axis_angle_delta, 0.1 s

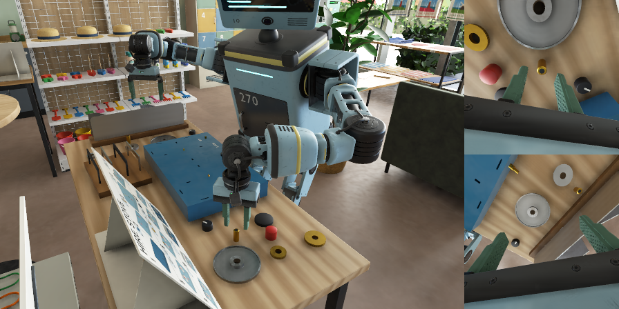R 342 -400 219, 1 1 -100, 58 -81 0, 110. L 522 288 62, 0 1 -100, 49 -87 -1, 42. Base. Camera 1009 751 614, -63 -62 -46, -70 71 0

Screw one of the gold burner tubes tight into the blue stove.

right position: 0.0 0.0 0.0
left position: 0.1 0.0 -1.4
base: 0.0 0.0 0.0
